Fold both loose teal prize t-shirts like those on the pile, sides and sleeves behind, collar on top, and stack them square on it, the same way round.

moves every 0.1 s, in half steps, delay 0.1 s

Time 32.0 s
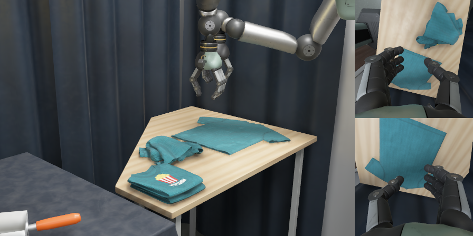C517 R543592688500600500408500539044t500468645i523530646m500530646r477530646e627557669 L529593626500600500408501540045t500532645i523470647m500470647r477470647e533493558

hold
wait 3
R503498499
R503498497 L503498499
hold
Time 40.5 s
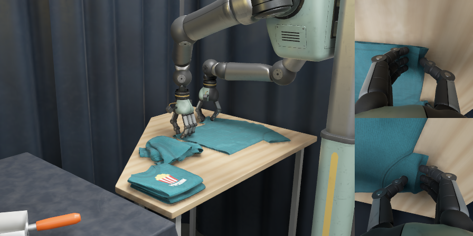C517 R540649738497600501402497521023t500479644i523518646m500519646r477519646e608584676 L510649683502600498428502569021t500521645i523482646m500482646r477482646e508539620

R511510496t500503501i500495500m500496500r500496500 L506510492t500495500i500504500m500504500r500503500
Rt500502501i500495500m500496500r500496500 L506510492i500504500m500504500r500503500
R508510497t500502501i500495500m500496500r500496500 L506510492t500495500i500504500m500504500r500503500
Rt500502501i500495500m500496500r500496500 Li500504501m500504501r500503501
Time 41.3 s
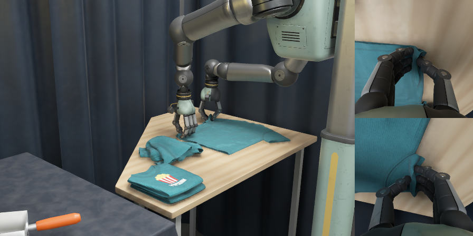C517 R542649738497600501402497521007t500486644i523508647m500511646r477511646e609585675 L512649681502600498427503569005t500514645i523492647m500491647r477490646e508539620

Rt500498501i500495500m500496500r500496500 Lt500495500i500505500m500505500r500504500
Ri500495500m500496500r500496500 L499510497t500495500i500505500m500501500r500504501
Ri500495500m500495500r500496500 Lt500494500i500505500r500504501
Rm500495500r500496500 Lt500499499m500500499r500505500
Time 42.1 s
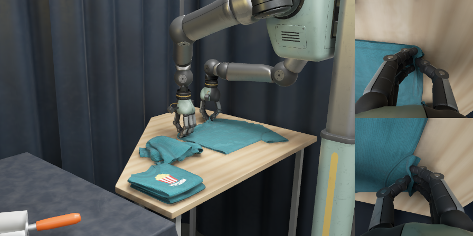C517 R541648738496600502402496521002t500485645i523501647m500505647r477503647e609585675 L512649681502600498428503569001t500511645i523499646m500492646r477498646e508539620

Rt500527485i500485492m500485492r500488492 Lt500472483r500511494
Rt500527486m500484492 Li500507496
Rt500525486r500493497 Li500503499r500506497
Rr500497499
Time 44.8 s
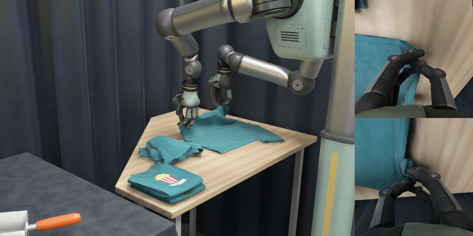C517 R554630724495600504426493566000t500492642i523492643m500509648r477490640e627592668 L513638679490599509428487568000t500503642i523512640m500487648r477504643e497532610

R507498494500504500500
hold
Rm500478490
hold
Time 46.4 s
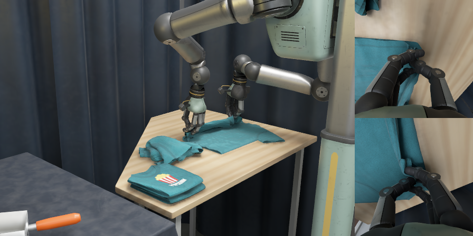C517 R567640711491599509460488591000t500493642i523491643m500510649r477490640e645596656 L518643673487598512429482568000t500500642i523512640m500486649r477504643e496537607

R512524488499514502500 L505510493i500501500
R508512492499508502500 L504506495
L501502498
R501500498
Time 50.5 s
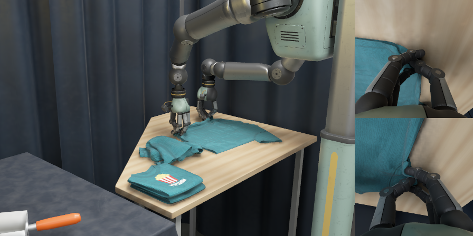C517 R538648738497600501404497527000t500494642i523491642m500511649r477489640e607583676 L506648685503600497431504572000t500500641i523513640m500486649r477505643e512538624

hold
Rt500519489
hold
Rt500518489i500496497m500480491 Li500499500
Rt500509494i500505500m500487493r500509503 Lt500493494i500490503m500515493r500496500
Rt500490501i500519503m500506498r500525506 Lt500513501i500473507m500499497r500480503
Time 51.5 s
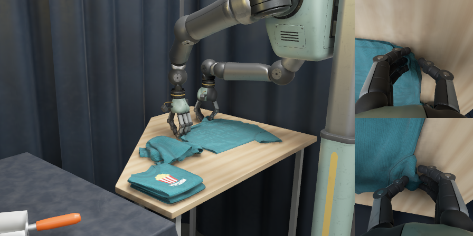C517 R538648738497600501404496527033t500475644i523523646m500525646r477524646e607583676 L506649685503600497431504572034t500525644i523477646m500473646r477478646e512538624

Rt500491501i500505500m500503500r500507500 Lt500505500m500495500
Rr500501500 Lm500501500r500496500
Rt500498500r500500501
Rt500505499i500498500m500498500r500498500 Lm500503500
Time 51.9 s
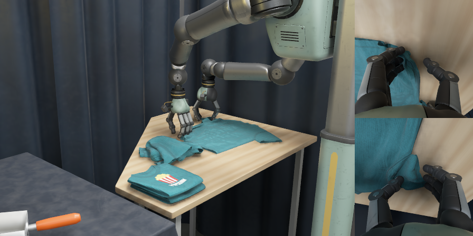C517 R538648738497600501404496526042t500468645i523528646m500528646r477531647e607583676 L506649685503600498431504572043t500530645i523473647m500470646r477471647e512538624

R498500499t500510498i500495499m500496499r500496499 L498498499m500502500
R496500500t500514497i500494499m500494499r500494499 L497498503r500501500
R491498500t500511498i500495499 L497498503
R491498500t500505500i500497500 L495496502
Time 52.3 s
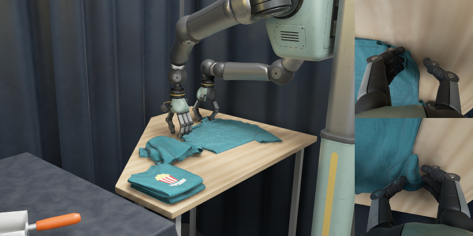C517 R537649738497600501404497527027t500479643i523523645m500523646r477526646e606583677 L505649686503600497431504572041t500530645i523473647m500471646r477471647e514538625

R491496500t500501501m500498500r500498500 L495496502
R494496499t500498501 L495498502
R494498499t500498501 L496498500
R494498499t500498501i500499501m500500501 L497498501
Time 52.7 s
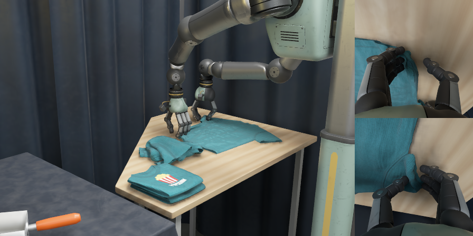C517 R535649739497600501404496527025t500479643i523521646m500522645r477525646e604582678 L504649687503600497431504572041t500530645i523472647m500471646r477472647e516539626

R494498499t500498501i500500501 L497498503
R494498499t500498501 L497498503
R496498500 L498496499
R498496499
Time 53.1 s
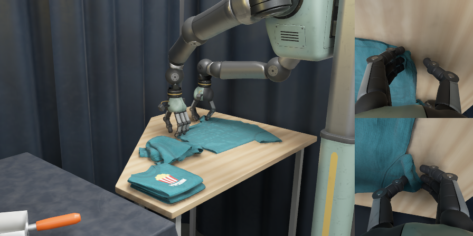C517 R534648739497600501404496526027t500478644i523521647m500522646r477524646e603581678 L503649689503600497431504572041t500530645i523472647m500471646r477472647e519539628

R501488498r500500501 L501488494
R502480496 L501478494
R502472496t500497500i500503500m500502500 L502470496
R501466498t500493500i500506500m500506500r500503500 L502466496
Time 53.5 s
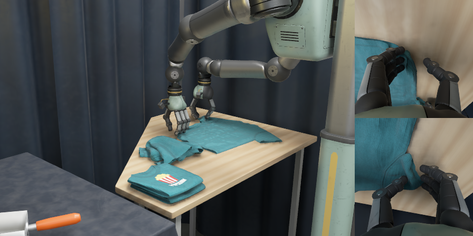C517 R533645739497600501404496526028t500477644i523522647m500522646r477525647e603581678 L503645689502600498431503572041t500530645i523472647m500471646r477472647e515536627

R503468499i500506500 L502468494
R503474499r500503500 L502474494
R501486498 L502486496
Ri500501500
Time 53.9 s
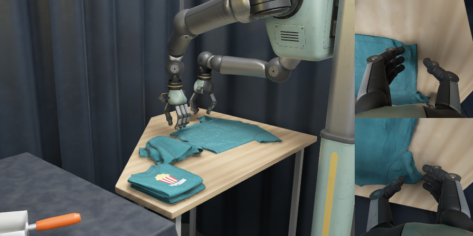C517 R534640739497600501404496526039t500471645i523527647m500528646r477527647e604581678 L503640688502600498431503572041t500530645i523472647m500471646r477472647e511533625

hold
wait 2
L502498494
hold
L502498494
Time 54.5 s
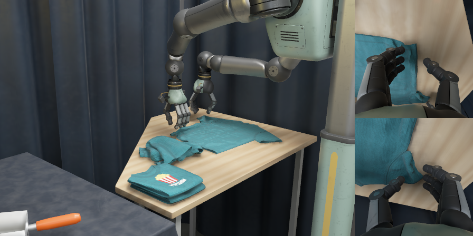C517 R534640739497600501404496526040t500470645i523528647m500528646r477528647e604581678 L503640688503600497431504572041t500530645i523472647m500471646r477472647e511533625

hold
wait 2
Lt500502501i500496501m500498501r500496501
Lt500513504i500483502m500487503r500483502
Lt500526505i500457500m500471504r500457500
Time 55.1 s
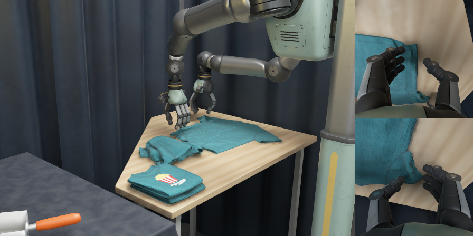C517 R534640739497600501404496526040t500470645i523528647m500528646r477528647e604581678 L503640688503600498431504572043t500531645i523470647m500470647r477470647e511533625

Lt500537501i500437487m500462500r500437487
Lt500534498i500443481m500467497r500444481
Lm500480496r500470486
Lt500514496r500487491
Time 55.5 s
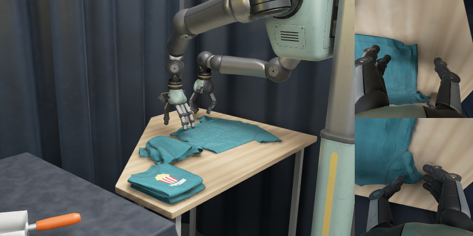C517 R534640739497600501404496526040t500470645i523528647m500528646r477528647e604581678 L503640688503600498431504572116t500566648i523407637m500432648r477407637e511533625

Lt500508497i500494495r500493494
Lt500504498
Rt500498501i500504501m500503501r500504501
Rt500487504i500517502m500513503r500517502
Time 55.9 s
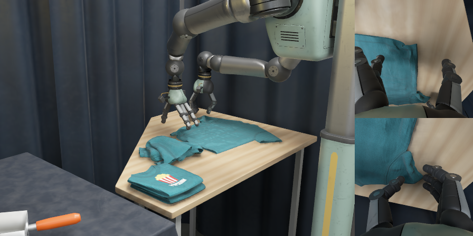C517 R534640739497600501404496526040t500470645i523528647m500528646r477528647e604581678 L503640688503600498431504572126t500575645i523398629m500427647r477398630e511533625

Rt500474505i500543500m500530504r500543500
Rt500462501i500566485m500536500r500566485 Lt500501500
Rt500465498i500556481m500534497r500556481
Rt500477496
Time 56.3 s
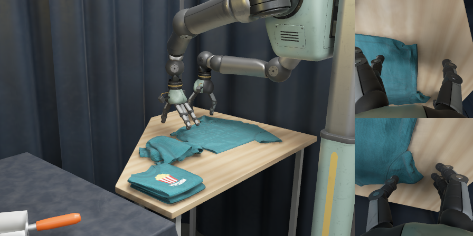C517 R534640739497600501404496526098t500444649i523579644m500559650r477579644e604581678 L503640688503600498431504572126t500576645i523397629m500427647r477398629e511533625

Rt500487496i500514490r500515489
Rt500493498i500507495r500506495
Rt500495498i500503498
Rt500502499i500501499m500497499r500501499 Lt500496500m500503500
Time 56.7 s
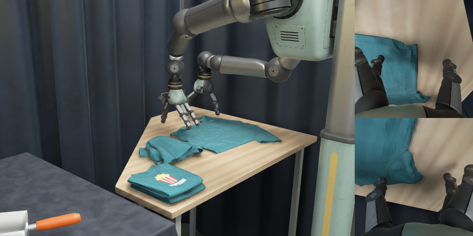C517 R534640739497600501404496526126t500427646i523602630m500574647r477601630e604581678 L503640688503600498431504572126t500576645i523397629m500427647r477398629e511533625

Rt500507500m500493500 L500498496t500493500m500507500
R500498500t500510500m500490500 Lt500490500m500510500
Rt500510500m500490500 Lt500489500m500510500
R500498500t500509499m500490499 L502500496t500490500m500510500
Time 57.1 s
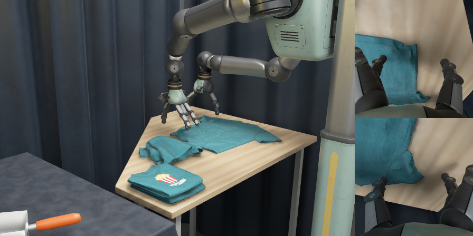C517 R533640740497600501404496526114t500433646i523602629m500565647r477602629e604581679 L503640688503600498431504572115t500568645i523397629m500435647r477398629e511533625

R500500500t500507499m500490499 Lt500492499m500511499
Rt500506499m500489499 Lt500494499m500511499
R502498501t500506500m500489500 L500498496t500494500m500511500
R501498503t500507500m500489500 Lt500494500m500510500
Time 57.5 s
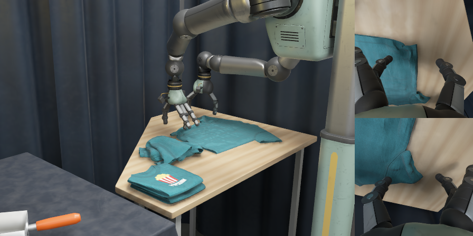C517 R533640740497600501404496526093t500442645i523602629m500552646r477602629e603581679 L503640688503600498431504572093t500558645i523397629m500448646r477398629e511533625

Rt500508500m500489501 L500500496t500492500m500511500
R500498500t500508500m500488500 Lt500491500m500512500
R499498502t500509500m500488500 L502500496t500491499m500512500
R499500502t500509500m500488500 Lt500491499m500512500
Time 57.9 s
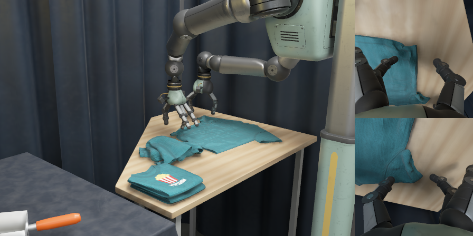C517 R533640741497600501404496526072t500449645i523602629m500539647r477602629e603580679 L502641688503600498431504572072t500551645i523397629m500461646r477398629e511534625

R499500502t500509500m500488500 L502500496t500491500m500512500
Rt500509500m500488500 L500500496t500491500m500512500
R501498503t500508500m500489500 Lt500491500m500511500
R501498503t500510500m500495500 L501500494t500490500m500505500
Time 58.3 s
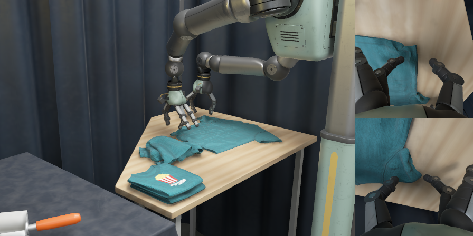C517 R533641741497600501404496526049t500459645i523602629m500525647r477602629e602580680 L502641688503600497431504572049t500541645i523397629m500475647r477398629e511534625

R499498502t500511500m500496500 Lt500489500m500504500
R499500502t500512500 L500500496t500488500
R499500502t500512500 Lt500488500
R501500503t500504499i500500501m500494499 L502500496t500497500m500505499r500500501
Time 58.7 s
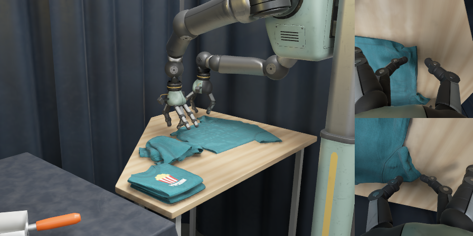C517 R532641743497600501404496527033t500470645i523602629m500520647r477602629e602579681 L502642688503600497431504572032t500530645i523397629m500480647r477398629e511534625

Rt500511496i500496504m500482493r500497503 L502500496t500490497i500502502m500518494r500503503
R499498502t500503500i500500501m500501500r500501500 L500500496t500498500i500500499m500499500r500500501
R499498502t500503500m500501500 Lm500498501
R499500502m500510503 L502500496t500499501m500490503r500499499
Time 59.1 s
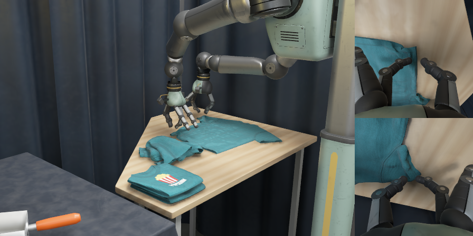C517 R532641743497600501404496527017t500478644i523601631m500512644r477602630e601578681 L502642688503600497431504572018t500523644i523399631m500487644r477398630e512534625

R499500502t500501501i500502498 L502500496i500496496
L502500496i500496496r500498498
R500498500
R501498503 L501500494
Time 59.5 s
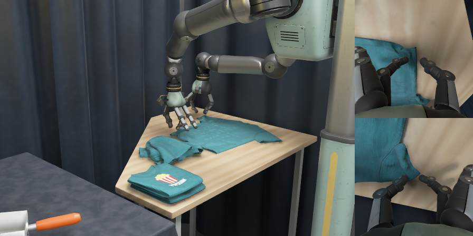C517 R532642744497600501404496527024t500478645i523601631m500519646r477603629e601578682 L502642688503600497431504572024t500522645i523400632m500480647r477400631e512535625

R501498503
R500500500
R500500500 L502498496
L502500496
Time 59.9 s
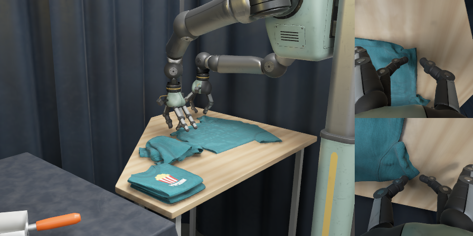C517 R532642745497600501404496527024t500478645i523601631m500520646r477603629e600577682 L502643687503600498431504572024t500522645i523401632m500480647r477400631e512535625

R500498500
R500498500
R500498500 L500498496
R502498501
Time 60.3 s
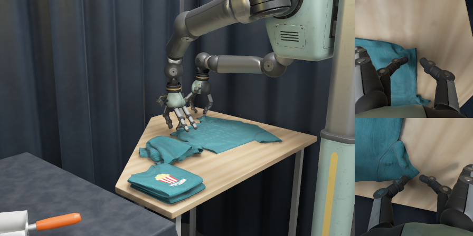C517 R532642745497600501404496527024t500478645i523601631m500520646r477603629e600577683 L502643687503600497431504572024t500522645i523401632m500480647r477400631e512535625

R502498501
R500498500
L502498496
hold
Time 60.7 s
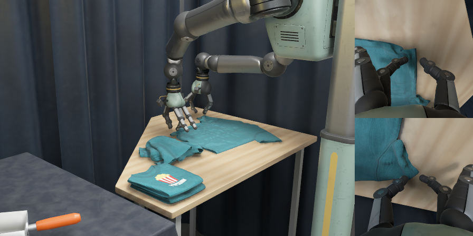C517 R531642746497600501404496527024t500478645i523601631m500520646r477603629e600577683 L501643687503600498431504572024t500522645i523401632m500480647r477400631e512535625

hold
R502506496 L502506496
R500514496 L503514497
R500520496 L505518498
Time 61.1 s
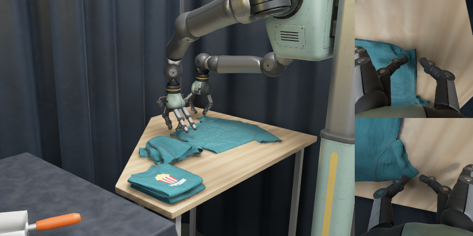C517 R531644746497600501404496527024t500478645i523601631m500520646r477603629e600576683 L501645687503600497431504572024t500522645i523401632m500480647r477400631e514537626

R499522497 L503520497
R500522496 L504520495
R500518496 L505514498
hold
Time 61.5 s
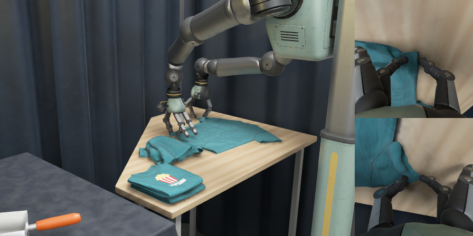C517 R531648746497600501404496527024t500478645i523601631m500520646r477603629e599576684 L502649688502600498431503572024t500521644i523401632m500480647r477400631e518539627

hold
Rt500499500
hold
L502504494t500501501
R502506496t500501500m500499500 Lt500500501i500496497m500501500r500498498
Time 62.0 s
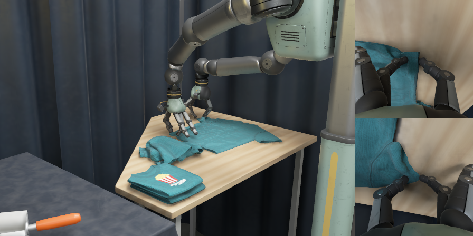C517 R531648745497600501404497526023t500479644i523601631m500520646r477603629e598575684 L502649688502600498431503572024t500521644i523401632m500480646r477400631e519540628

Rt500504501m500496501 Lt500496500m500505500
R502508496 L502506494
Rm500496500 Lt500496500
Rt500499501m500494500 Lt500496500m500504500
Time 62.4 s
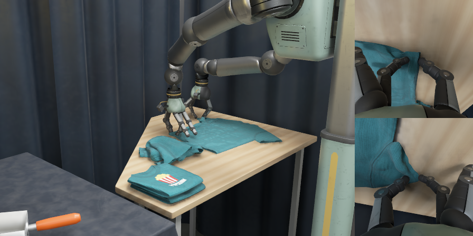C517 R531648745497600501404497527017t500482645i523601631m500516647r477603629e598575684 L502649688502600498431503572017t500519644i523398629m500484646r477400632e519540628

Rt500498500m500494499 Lm500504500
Rm500494500 Lt500496500
Rm500494500 Lt500496500m500504500
Rm500495500 Lt500496500
